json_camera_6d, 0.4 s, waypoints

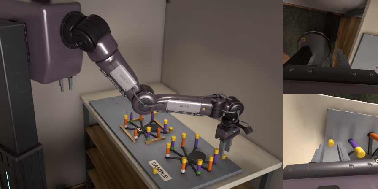R 350 238 1208, -4 91 41, -75 24 -62, 34. L -405 -32 1533, -4 91 41, 84 -19 51, 34. Base. Camera 745, 4 -91 -40
{"right": {"position": [0.350, 0.238, 1.208], "rotation": [0.662, 0.331, -0.673, -0.749, 0.242, -0.617], "gripper": 0.034}, "left": {"position": [-0.405, -0.032, 1.533], "rotation": [-0.544, -0.364, 0.756, 0.838, -0.190, 0.512], "gripper": 0.034}, "base": [0.000, 0.000, 0.000]}

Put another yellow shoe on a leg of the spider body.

{"right": {"position": [0.348, 0.257, 1.216], "rotation": [0.662, 0.330, -0.673, -0.749, 0.242, -0.617], "gripper": 0.034}, "left": {"position": [-0.405, -0.032, 1.533], "rotation": [-0.544, -0.363, 0.756, 0.838, -0.190, 0.512], "gripper": 0.034}, "base": [0.000, 0.000, 0.000]}
